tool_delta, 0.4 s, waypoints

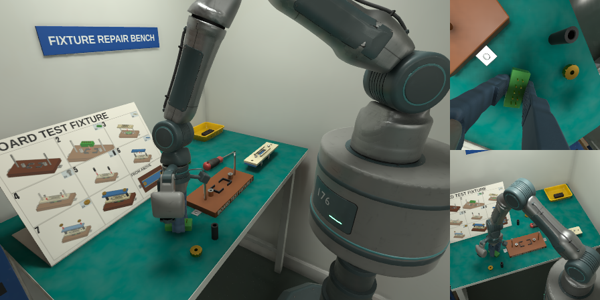R -123 467 510, 0 98 -17, 1 -17 -98, 30. Base. Camera 483, 0 43 90, 100 0 0

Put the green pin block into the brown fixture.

R540465367499506464496 B500500500
